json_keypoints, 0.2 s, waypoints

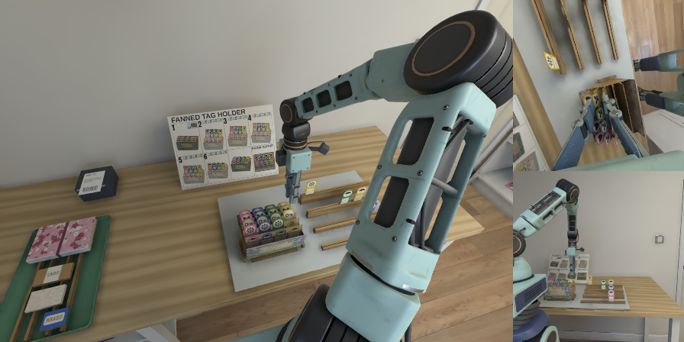R 446 -122 183, -16 1 -99, -99 0 16, 20. Base. Head -15 45. Camera -2 114 784, 68 -18 -71, -26 -97 0
{"arm": {"points": [465.1, -122.4, 301.5, 465.6, -121.6, 179.9, 426.2, -121.5, 186.3]}, "base": [0.0, 0.0, 0.000], "head": [-0.263, 0.787]}

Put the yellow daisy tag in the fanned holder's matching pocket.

{"arm": {"points": [485.5, -170.3, 302.6, 494.1, -170.6, 181.2, 454.3, -170.5, 185.0]}, "base": [-0.3, 0.0, 0.000], "head": [-0.261, 0.786]}
